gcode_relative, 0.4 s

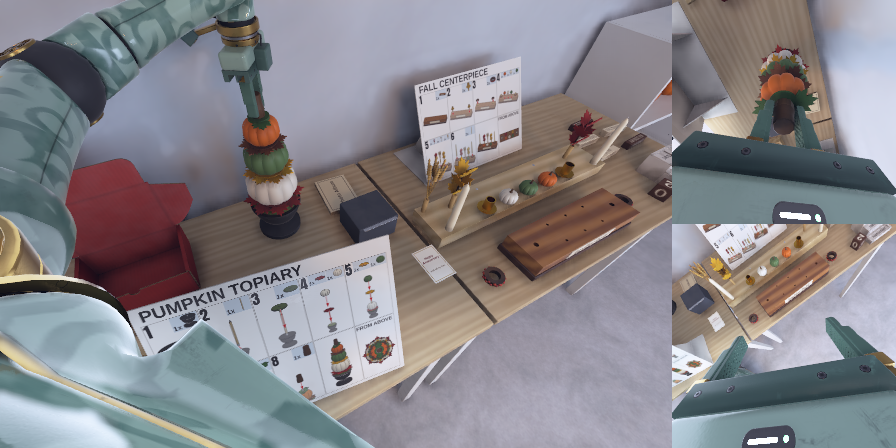R 598 -346 1209, 53 36 -76, 57 -82 0, 110. L 506 497 1145, 1 -1 -100, 90 43 0, 28. Base. Head 33 50. Camera 99 43 1478, 54 35 -77, 54 -84 0

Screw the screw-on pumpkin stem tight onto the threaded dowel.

T1 G91 G1 X0.0 Y0.0 Z0.0 A0.0 B0.0 C0.0 S109.6
T2 G91 G1 X-0.6 Y-0.2 Z0.0 A0.8 B0.3 C-50.0 S16.4
